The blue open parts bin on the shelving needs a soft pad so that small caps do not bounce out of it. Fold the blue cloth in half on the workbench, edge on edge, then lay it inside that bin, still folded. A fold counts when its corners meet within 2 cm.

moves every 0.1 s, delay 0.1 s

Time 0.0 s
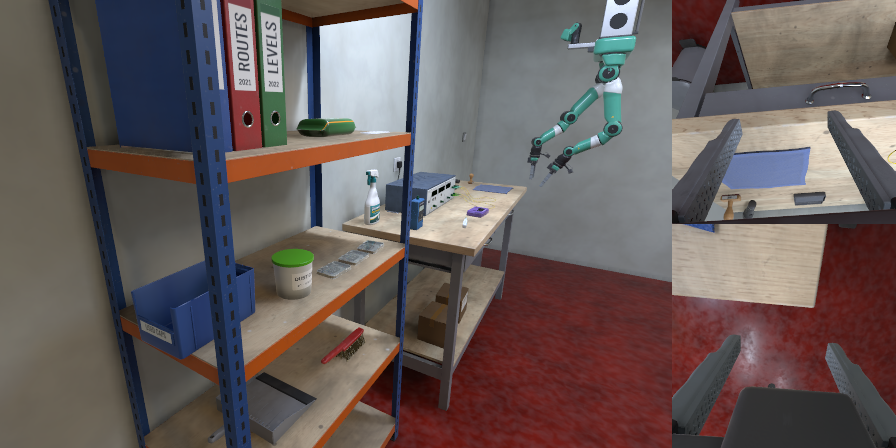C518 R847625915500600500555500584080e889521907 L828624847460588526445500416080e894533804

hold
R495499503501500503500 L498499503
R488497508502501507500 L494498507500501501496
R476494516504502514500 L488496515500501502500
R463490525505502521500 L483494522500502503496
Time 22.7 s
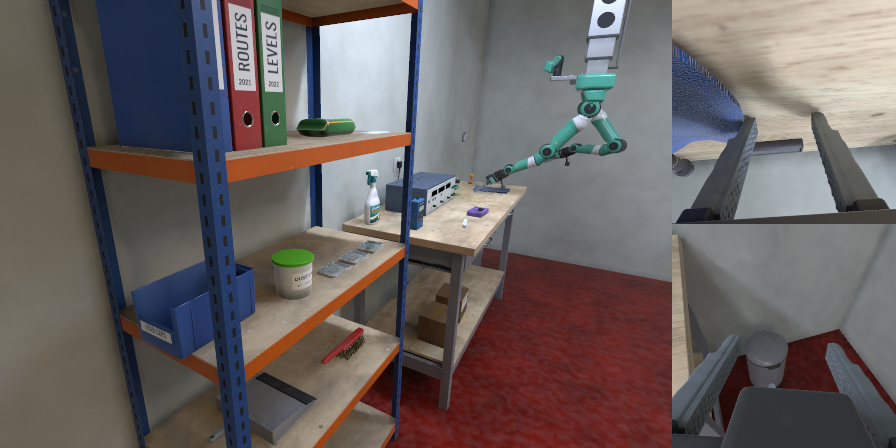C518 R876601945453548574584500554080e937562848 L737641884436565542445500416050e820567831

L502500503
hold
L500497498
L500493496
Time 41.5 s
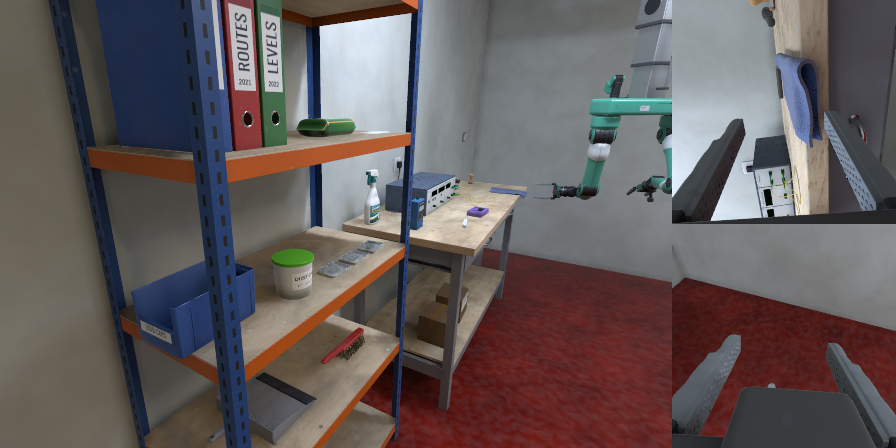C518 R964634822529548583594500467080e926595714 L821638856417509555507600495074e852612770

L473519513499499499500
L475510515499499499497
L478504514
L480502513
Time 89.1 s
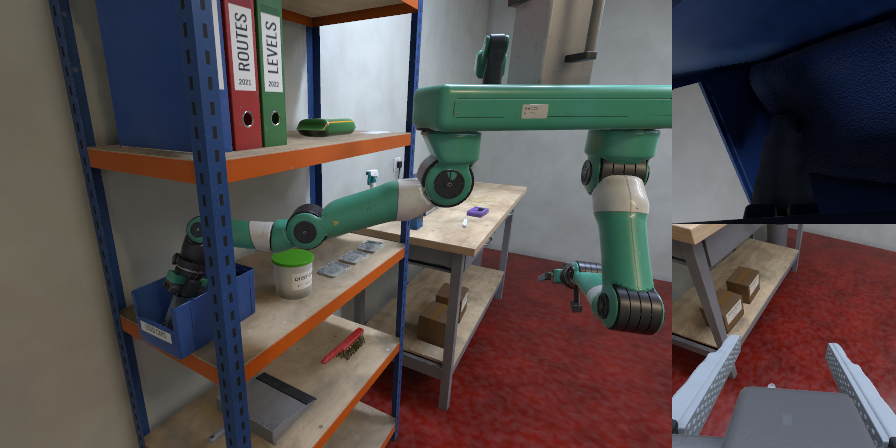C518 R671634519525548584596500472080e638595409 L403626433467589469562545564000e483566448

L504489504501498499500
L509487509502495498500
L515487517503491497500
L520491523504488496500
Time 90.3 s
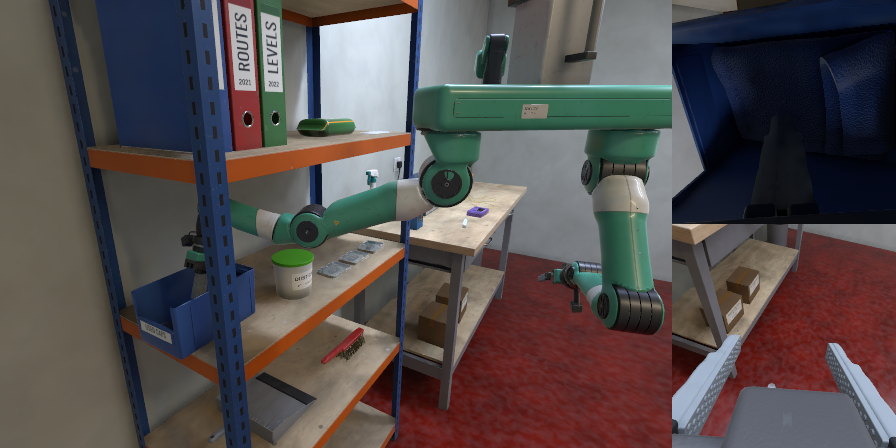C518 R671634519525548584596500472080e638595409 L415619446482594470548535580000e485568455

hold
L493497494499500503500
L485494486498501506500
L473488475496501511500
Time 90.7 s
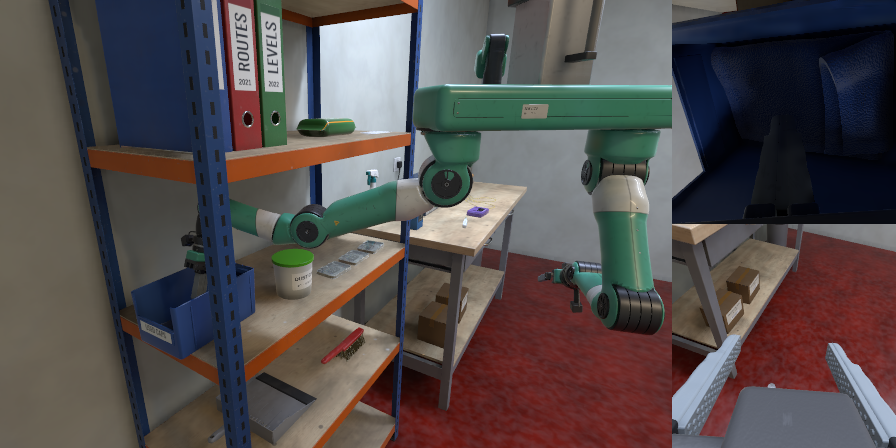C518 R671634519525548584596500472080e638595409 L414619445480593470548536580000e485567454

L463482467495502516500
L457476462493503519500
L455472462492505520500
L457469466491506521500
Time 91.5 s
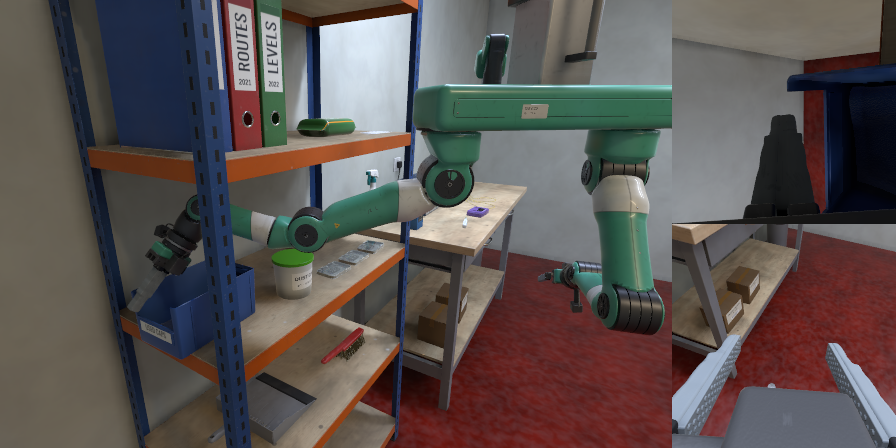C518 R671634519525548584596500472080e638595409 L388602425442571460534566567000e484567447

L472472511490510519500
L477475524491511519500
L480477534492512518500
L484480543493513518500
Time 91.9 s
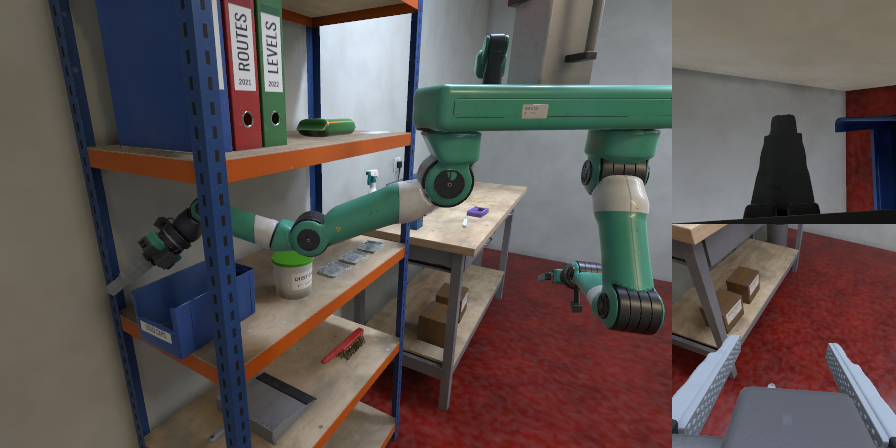C518 R671634519525548584596500472080e638595409 L379593428425554460526578556000e485570448

L488482549494514518500
L493484552495514518500
L497484551495514518500
L500483548495514518500
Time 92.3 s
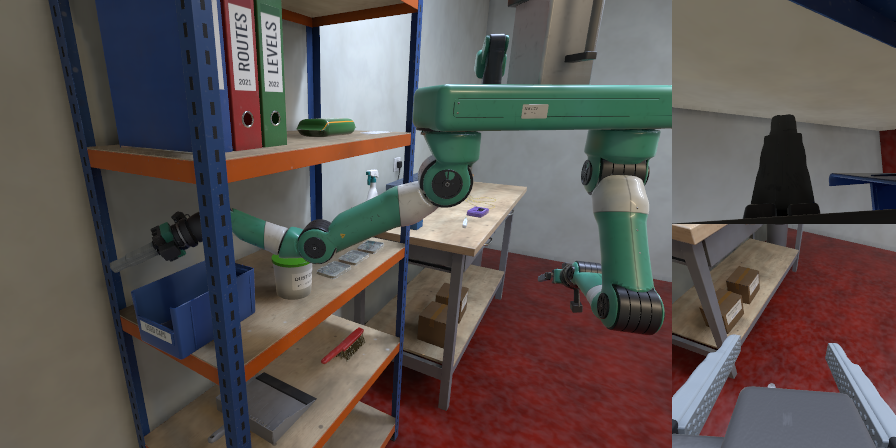C518 R671634519525548584596500471080e638595409 L375586446409531472516588545000e491579454

L502482544495514518500
L503480538496514518500
L504478533495513518500
L506477525495513517500
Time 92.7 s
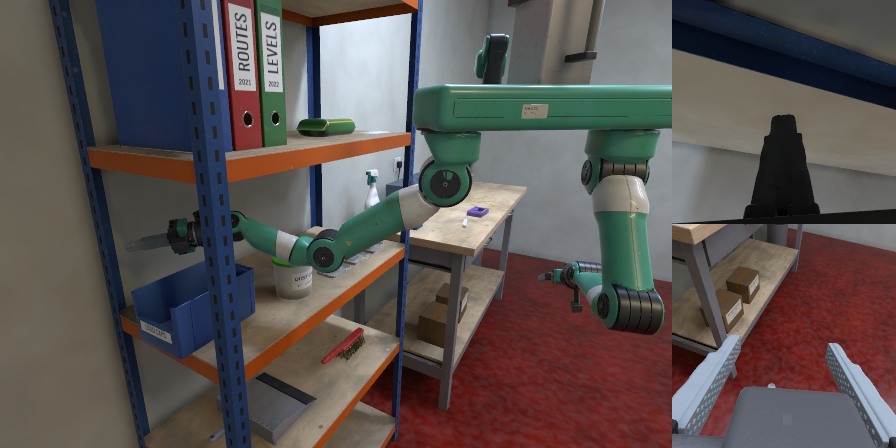C518 R671634519525548584596500471080e638595409 L375579461401509486503592538000e495585456

L507477520494512517500
L506481513495510514500
L505485508496507510500
L503492504498504506500
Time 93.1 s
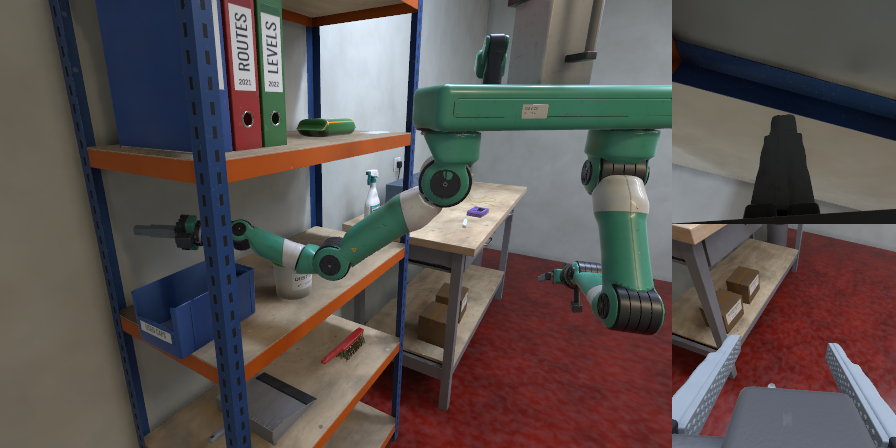C518 R671634519525548584596500471080e638595409 L377572467400490500491594533000e498588455

hold
hold
hold
hold
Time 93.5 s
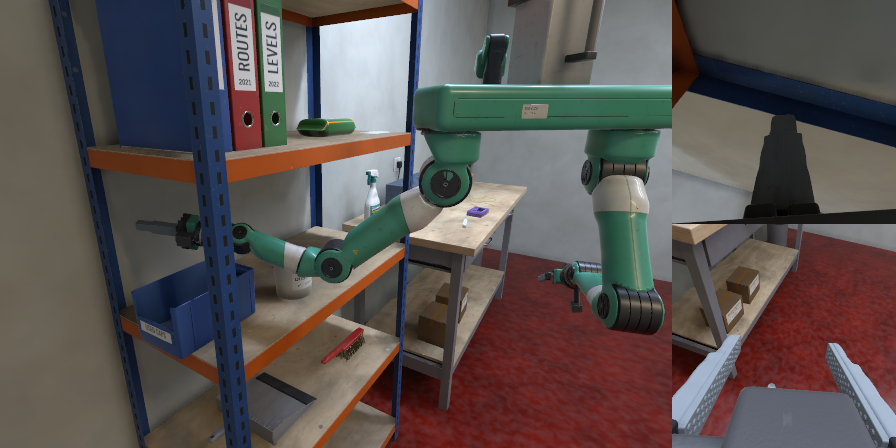C518 R671634519525548584596500472080e638595409 L378571468401486502488594532000e498589454

hold
L500499500499500500500
L500499499497499500500
L500497497495498501500
L500496496493497502500
L501495495490497503500
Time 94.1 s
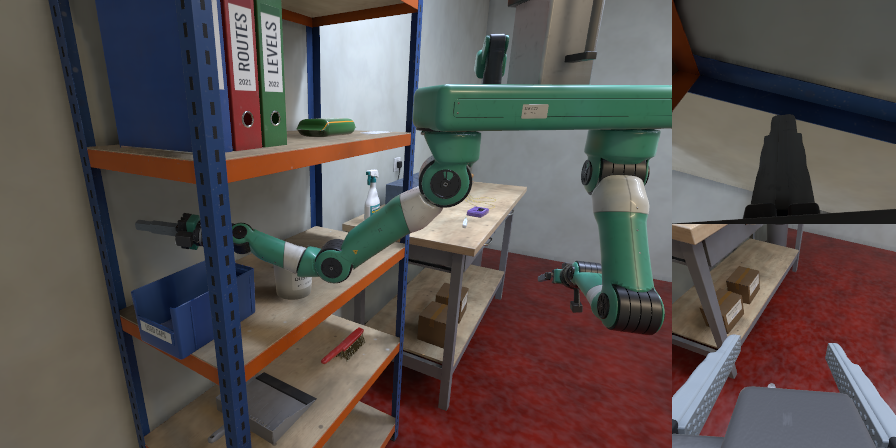C518 R671634519525548584596500472080e638595409 L378570467401486501487595528000e498589454

L501494495488496503500
L501493494486495503500
L501491493484494504500
L502490493481493504500
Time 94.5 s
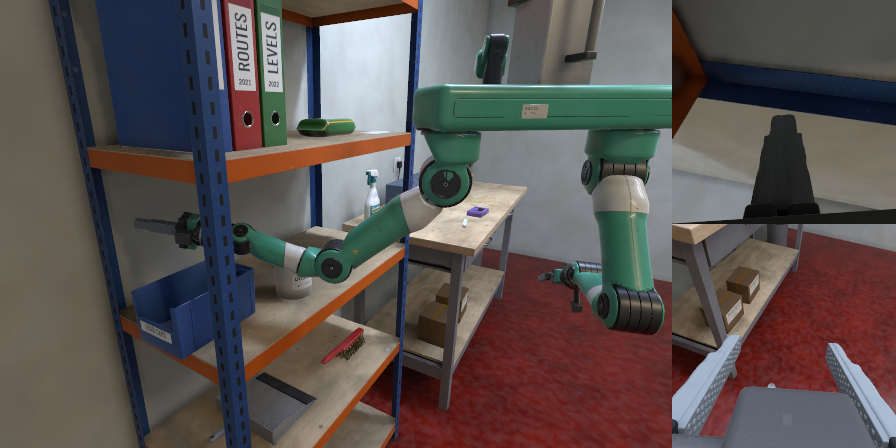C518 R671634519525548584596500472080e638595409 L378568466402483499483598513000e498589454

L503488493479493505500
L503486493477492505500
L504485494475492506500
L504483495474491507500
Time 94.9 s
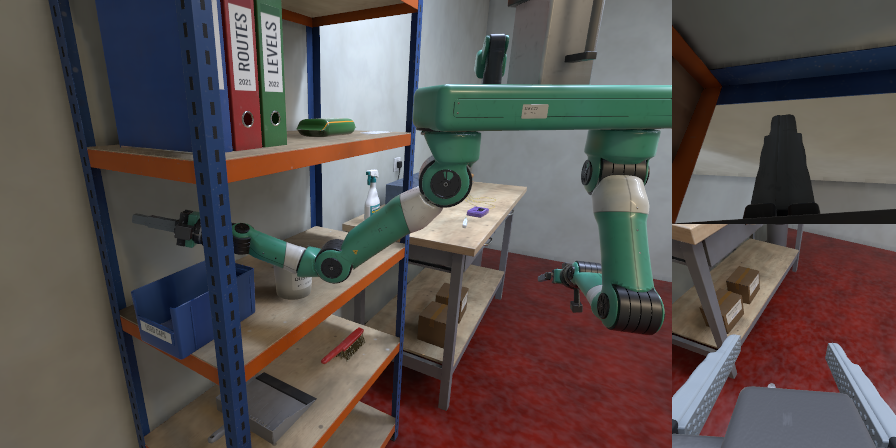C518 R671634519525548584596500472080e638595409 L379564463403476496477596486000e498589454

L505483496472491507500
L506482498470490507500
L507481500468489507500
L507480502467489508500
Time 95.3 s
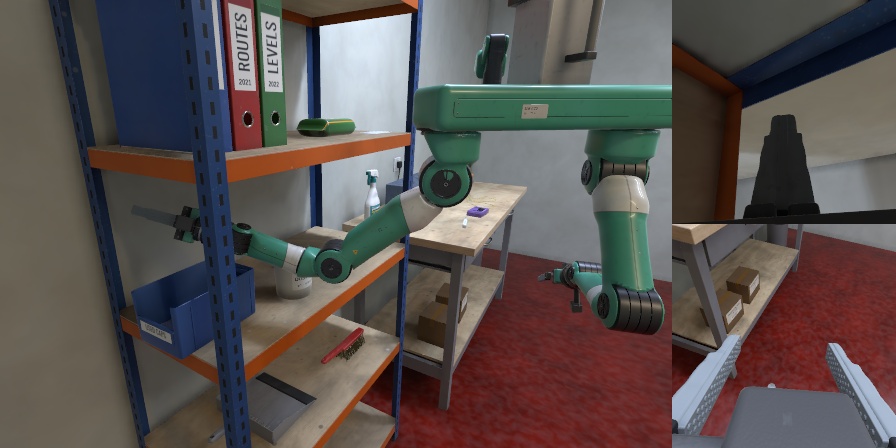C518 R671634519525548584596500472080e638595409 L381558462406467495473583452000e498589454

L507480505465489508500
L508481508464489509500
L508482510463488509500
L508484513462488509500
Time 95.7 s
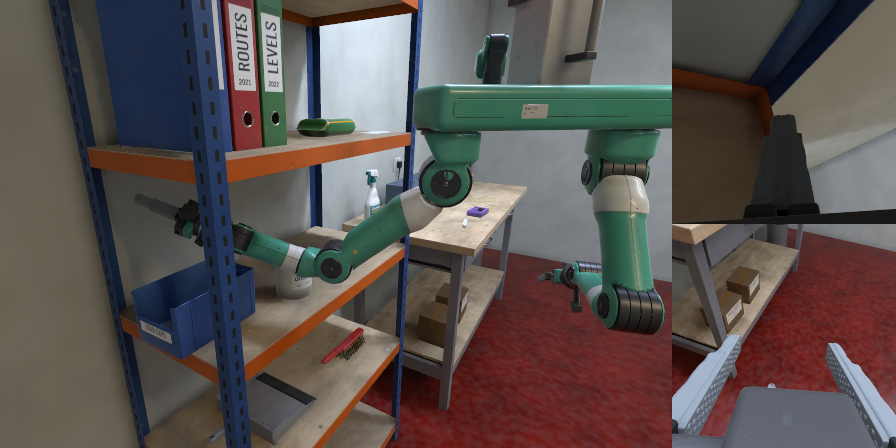C518 R671634519525548584596500472080e638595409 L383551464410456498476553419000e498589453

L508486515461488508500
L508489518460488508500
L507492520460487508500
L506494521459487509500
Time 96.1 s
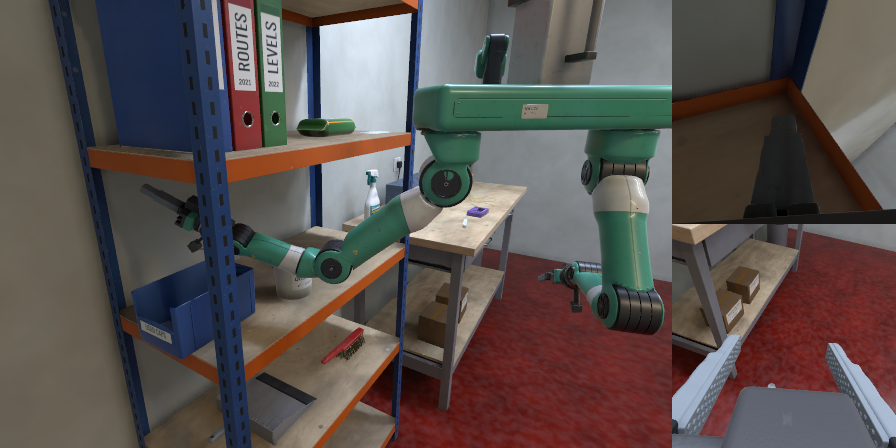C518 R671634519525548584596500472080e638595409 L386547469414449508486508401000e498589453

L505497522459488509500
L504501522459488508500
L503505522459488507500
L501508522459487507500
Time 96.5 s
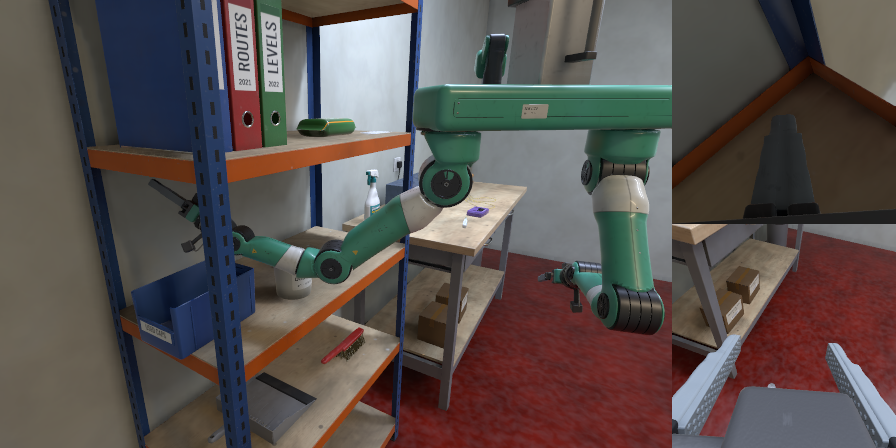C518 R671634519525548584596500472080e638595409 L387546476417448520502460408000e498589453

L500511520460488507500
L498514518460488507500
L497516516461488507500
L496517514462488507500
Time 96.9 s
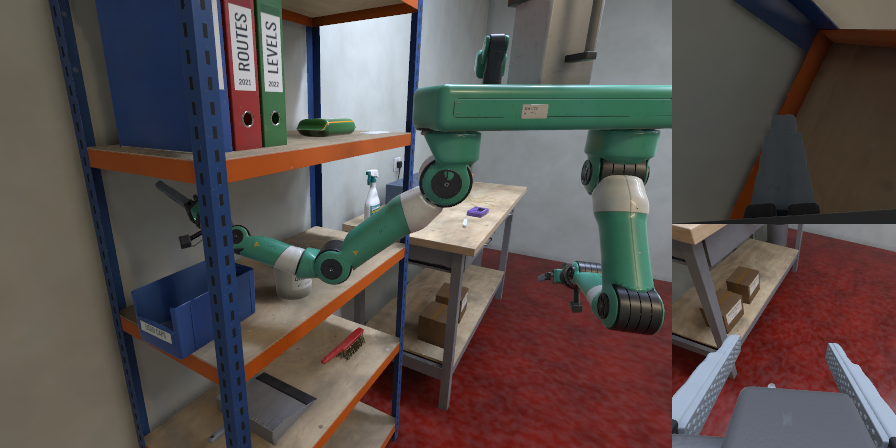C518 R671634519525548584596500472080e638595409 L387550483417454532519423439000e498589452

L496518511463489506500
L495519508464489505500
L495520505465489505500
L494520503467489505500
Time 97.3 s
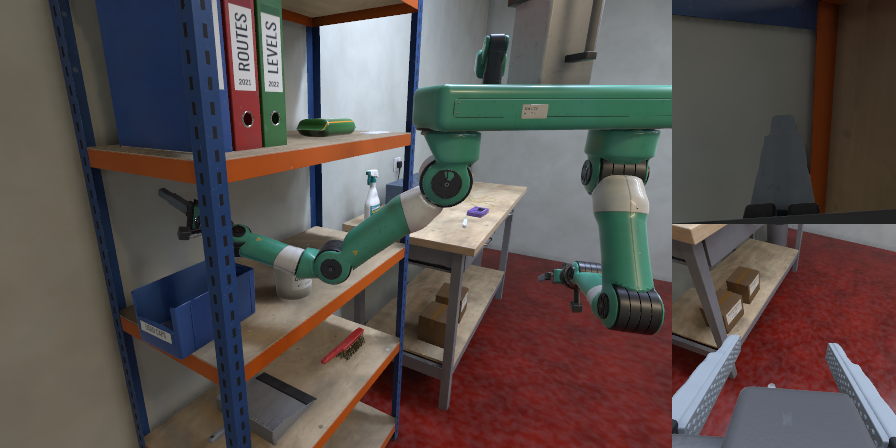C518 R671634519525548584596500472080e638595409 L386555487416462538530408475000e498589452

L494519501469490505500
L493518499470490504500
L493517497472491504500
L494515495474491504500
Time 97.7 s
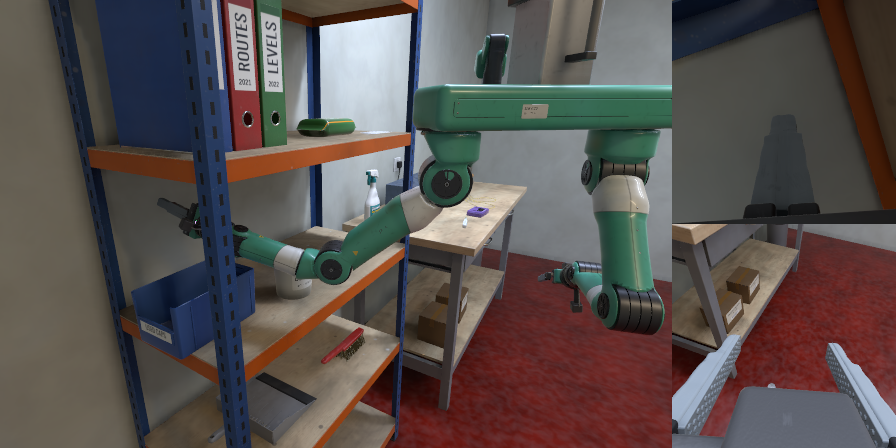C518 R671634519525548584596500472080e638595409 L384562487412474540536409520000e498589452

L494514494476492504500
L495513494478493503500
L495511494480493502500
L496509494483494502500
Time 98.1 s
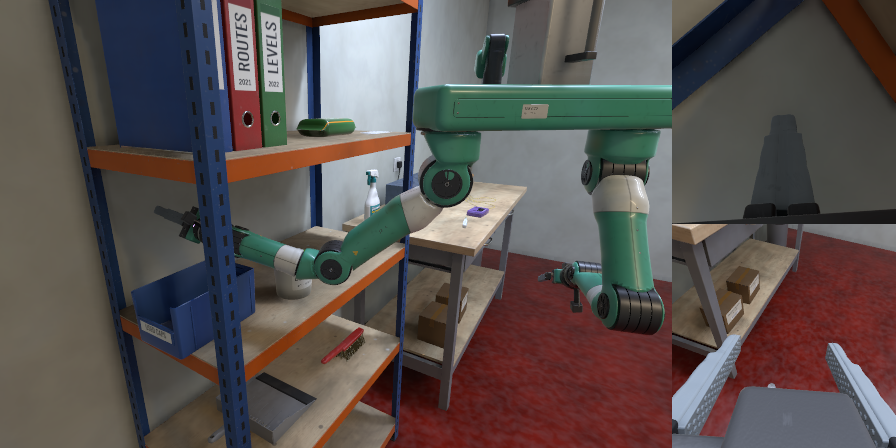C518 R671634519525548584596500472080e638595409 L382567485409481538537420548000e498589452

L496508494485495502500
L497507495487496502500
L497505496489496502500
L498504497492497501500
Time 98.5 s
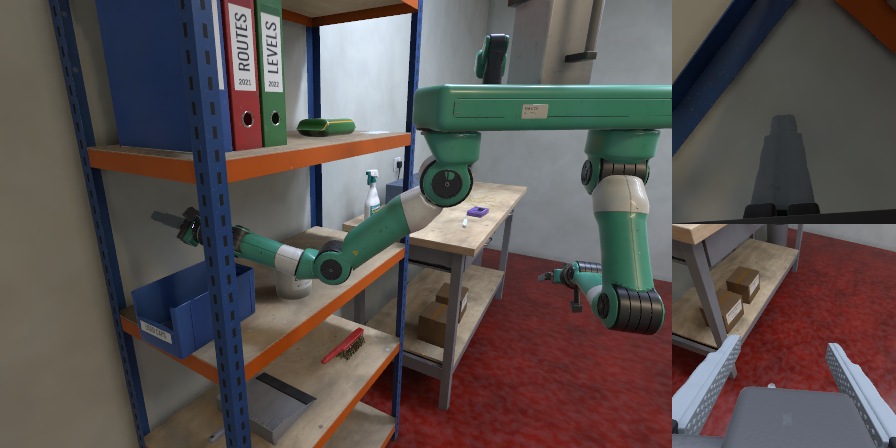C518 R671634519525548584596500472080e638595409 L381570483408485535535431564000e497589452

L499503498495498501500
L499501498497499500500
hold
hold
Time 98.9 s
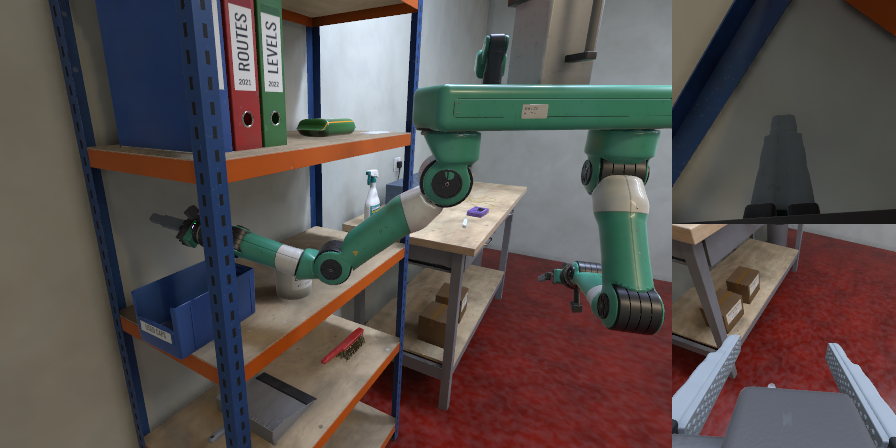C518 R671634519525548584596500472080e638595409 L380571483407486534534436569000e498589452

L500500500
hold
hold
L506502498500502499500
L512505497499505498500
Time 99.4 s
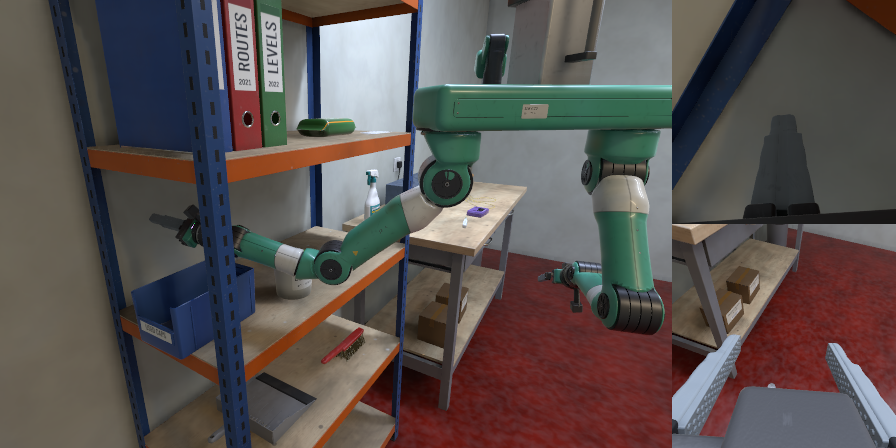C518 R671634519525548584596500472080e638595409 L380570482407487534534436569000e497589452

L518509500498509494500
L521513505496513491500
L522514510494516488500
L522515512492517487500
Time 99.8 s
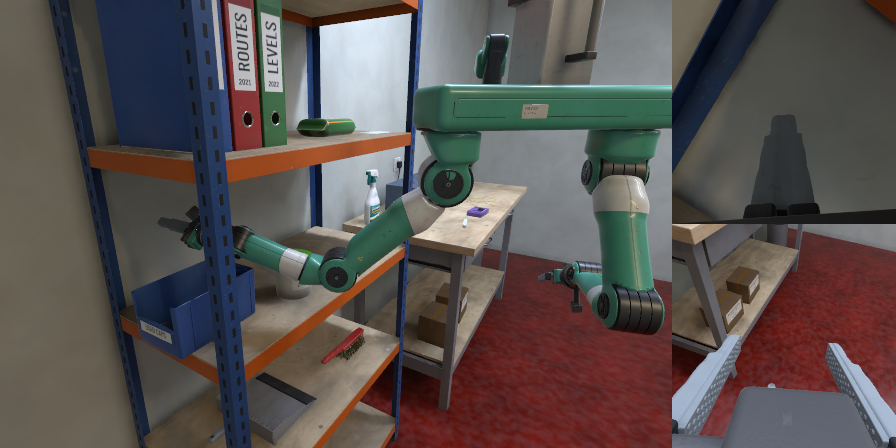C518 R671634519525548584596500471080e638595409 L387575483412497547537435567000e500592448

L523514512491518487500
L524514511491518487500
L525514510491518487500
L526514508490517486500
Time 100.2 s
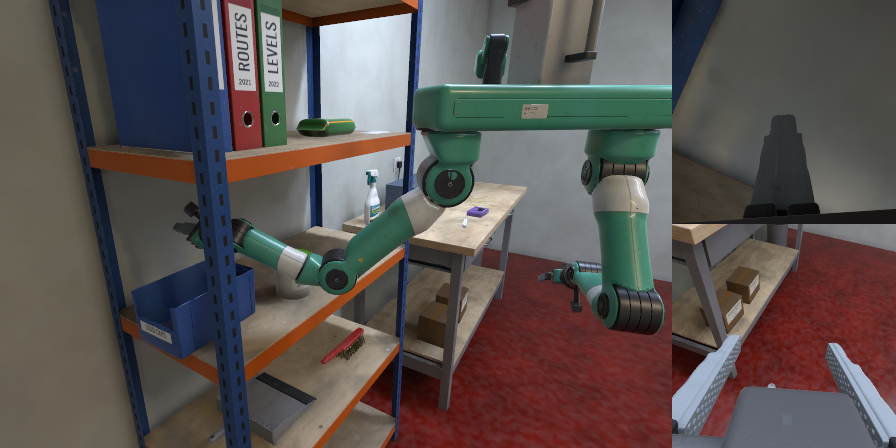C518 R671634519525548584596500472080e638595409 L394579487422514561540436565000e500591445

L528514506489517486500
L528514502489516486500
L529515499488515486500
L529515495488514486500
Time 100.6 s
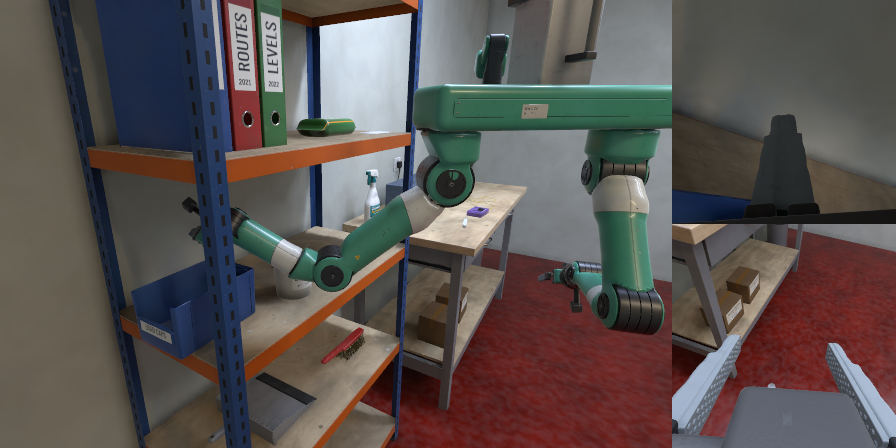C518 R671634519525548584596500472080e638595409 L405584489442536573543438565000e496587442

L527517489486512485500
L524519485486510484500
L519523479484506484500
L514525474484502485500
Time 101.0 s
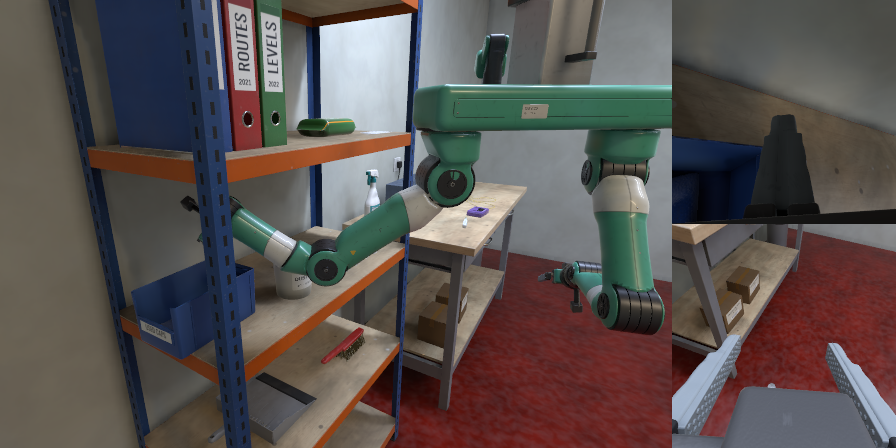C518 R671634519525548584596500472080e638595409 L413590485457554572541440569000e493584441

L507526471484498487500
L501527469485495488500
L496526469486492491500
L493526469487491493500
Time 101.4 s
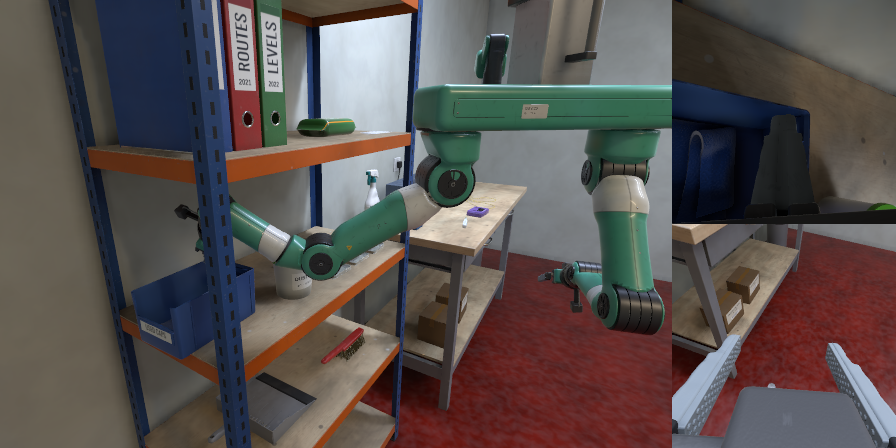C518 R671634519525548584596500472080e638595409 L415600474466574558528450582000e490579439

L491525469487490496500
L490524469487490498500
L489522469487490499500
L490521470488491500500
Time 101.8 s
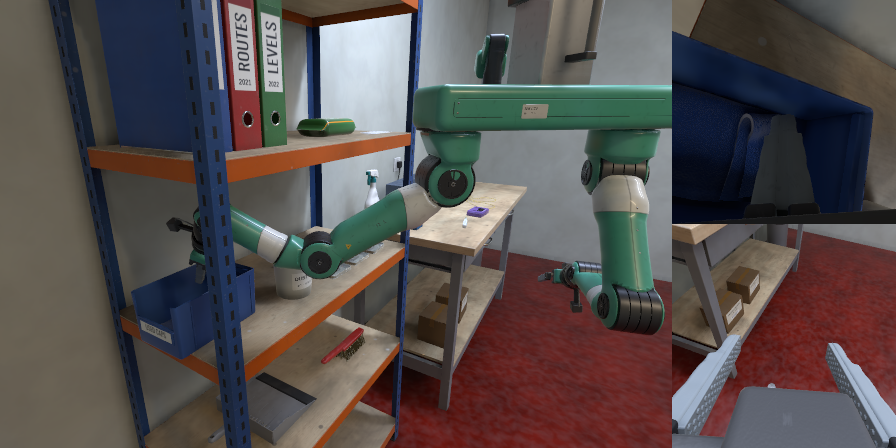C518 R671634519525548584596500472080e638595409 L412609463463583542517462591000e490579439

L491516475490492501500
L494512481492494501500
L496507490
hold
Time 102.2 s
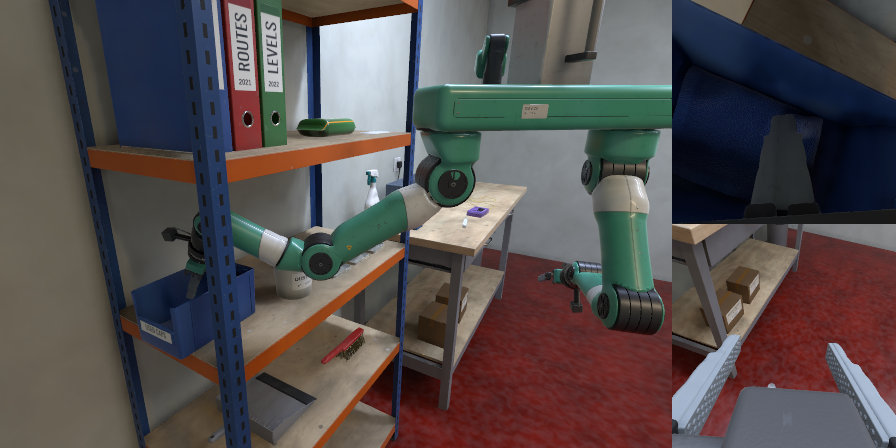C518 R671634519525548584596500472080e638595409 L409613456460586530510471595000e490580439

hold
L500500500
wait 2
L499503500500500499500
L498507499500500497500
